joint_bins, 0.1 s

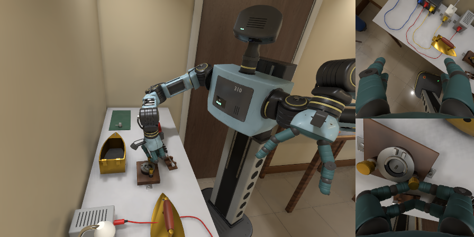R joints 59 27 -70 98 71 -102 151, 422 -76 38, -14 -1 -99, 7 -100 0, 10, tips 18 -14 107, 19 12 107, -19 4 106, -19 -4 106. L joints 70 120 -32 139 -68 86 -46, 315 376 318, 43 8 -90, 27 -96 3, 112, tips 19 66 131, 19 -66 131, -19 -66 131, -19 66 131. Torso joints 661. Base. Camera 720 496 583, -51 -73 -46, -84 53 10

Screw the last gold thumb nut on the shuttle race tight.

128 128 128 128 128 128 127 0 128 128 128 128 128 128 128 128 128 128 128 128 128 128 128 128 128 128 128 255 128 128 128 128 128 128 128 128 128 128 128 128 128 128 128 128
